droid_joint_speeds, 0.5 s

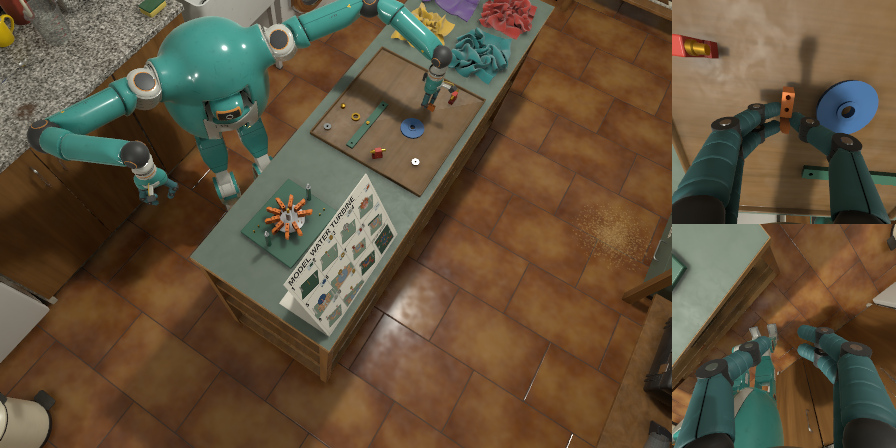R joints 89 95 -50 122 -71 97 -27, 387 -312 175, 1 0 -100, -18 -98 0, 30, tips 0 -24 146, 12 23 147, -12 23 147. L joints 80 110 -87 71 -64 74 -82, 354 692 65, 0 0 -100, 54 -84 0, 6, tips 0 13 145, 12 -10 146, -12 -10 146. Torso joints 441. Base. Camera 1248 -169 1520, -37 20 -91, 44 90 2

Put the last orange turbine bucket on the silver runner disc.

[0.00, 0.00, 0.00, 0.00, 0.00, 0.00, 0.00, 0.76, 0.000, 0.000, 0.000, 0.000, 0.000, 0.000, 0.000, 0.000, 0.000, 0.11, -0.05, 0.29, 0.63, -0.27, 0.13, 2.00, 1.00, 0.000, 0.000, 0.000, 0.000, 0.000, 0.000, 0.000, 0.000, 0.000, 0.000, 0.000, 0.000, 0.000]
